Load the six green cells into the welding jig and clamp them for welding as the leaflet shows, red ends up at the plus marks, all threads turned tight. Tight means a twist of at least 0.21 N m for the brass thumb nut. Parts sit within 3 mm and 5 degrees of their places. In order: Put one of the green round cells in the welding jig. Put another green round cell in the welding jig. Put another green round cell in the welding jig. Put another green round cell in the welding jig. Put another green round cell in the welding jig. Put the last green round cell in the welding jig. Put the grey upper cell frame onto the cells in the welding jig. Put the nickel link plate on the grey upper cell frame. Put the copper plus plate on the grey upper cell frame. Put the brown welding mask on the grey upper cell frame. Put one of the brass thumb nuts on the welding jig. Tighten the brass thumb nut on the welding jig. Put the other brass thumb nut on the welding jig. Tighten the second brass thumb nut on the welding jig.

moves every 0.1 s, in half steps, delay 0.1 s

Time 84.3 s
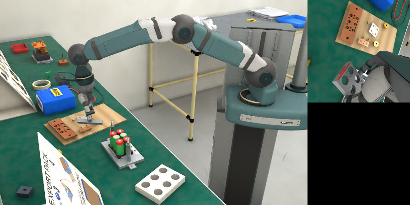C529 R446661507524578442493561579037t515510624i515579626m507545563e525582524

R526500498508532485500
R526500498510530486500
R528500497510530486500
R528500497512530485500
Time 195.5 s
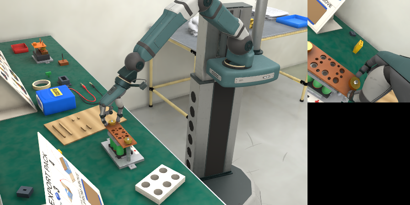C529 R463670519503600495413500451021t513522624i516572625m506543570e546569581

R503500494518468513500
R504500495516470514500
R504500498516470514500
R504500498513476511500
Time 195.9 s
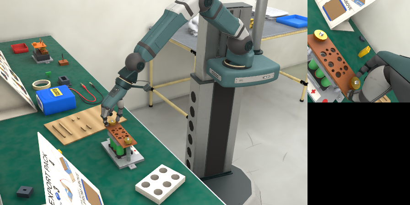C529 R463670519492599508427500431020t515522624i516571626m506543574e546569580

hold
hold
hold
Rt500510501i499494500
hold
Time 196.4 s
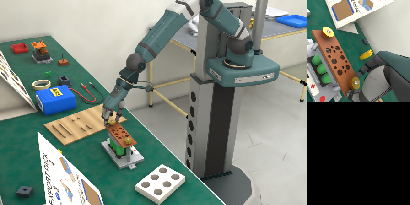C529 R463670519488599511433500426020t515522624i516571626m506543574e546569579

Rt500504500i500494499
Rt500501499
Rt501514496i502484496m500500499
R500500500t503527490i504473490m500500497
Rt505537484i507463483
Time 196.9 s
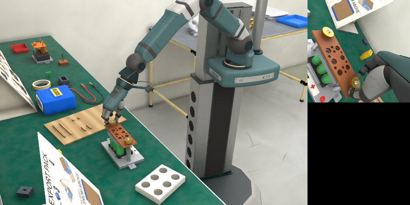C529 R463670519488599511433500426012t515528624i515567625m506543574e546569579

Ri507465483m500500497
R500498500496506497500t505534485i507466484m500500497
R500498500491518491500t504532487i506468486m500500497
R498498501485528485500t504530488i506470487m500500497
